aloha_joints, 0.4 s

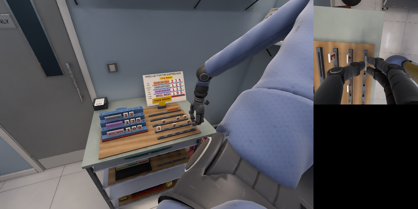R joints 17 130 -57 127 -42 11 -39, 298 -736 949, 0 -1 -100, -83 56 -1, 0, tips 0 -12 175, 15 11 177, -15 11 177. Torso joints 680. Base. Head -51 33. Camera 107 -79 1515, 52 -65 -55, -78 -62 0
[0.302, 2.265, -0.993, 2.218, -0.730, 0.196, -0.685, 0.00, 0.000, -0.012, 0.175, 0.015, 0.011, 0.177, -0.015, 0.011, 0.177, 0.680, 0.000, 0.000, 0.000, -0.897, 0.582]

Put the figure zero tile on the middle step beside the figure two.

[0.265, 2.268, -0.810, 2.246, -0.803, 0.227, -0.576, 0.00, 0.000, -0.003, 0.172, 0.015, 0.004, 0.175, -0.015, 0.003, 0.175, 0.680, 0.000, 0.000, 0.000, -0.897, 0.582]
